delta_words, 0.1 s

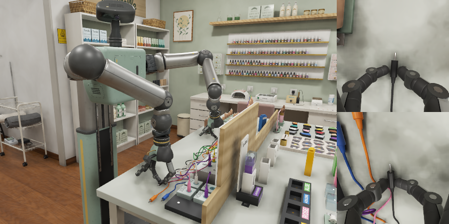R -21 457 814, 0 100 0, -86 0 51, 8, tips 0 -16 143, 23 98 133, 0 10 144, -23 97 134. L 302 456 1331, 23 91 35, 85 -1 -53, 12, tips 0 16 144, 23 -100 132, 0 -14 145, -23 -101 131. Base. Camera 1323, 0 23 97, 100 -1 0

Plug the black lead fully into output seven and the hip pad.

R left 1 up 1 tipaway 0 open 13t500496502i500504496m500510503r500506495 L away 1 tipaway 0 open 11t500506502i500497497m500495501r500498498 B500500500
